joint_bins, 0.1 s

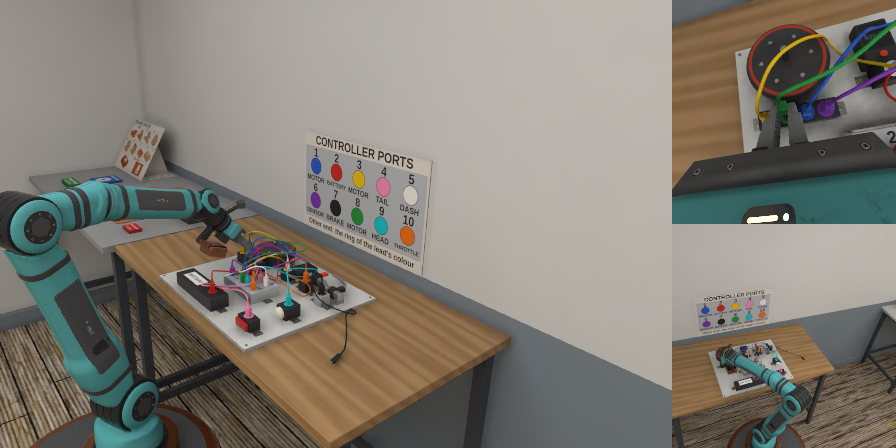R joints -14 -23 129 -25 38 -143, 548 60 82, 65 -11 -75, -16 -99 0, 12. Base. Camera -463 -1189 725, 72 61 -33, 66 -75 3

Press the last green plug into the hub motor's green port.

128 128 128 128 128 128 0 128 128 128
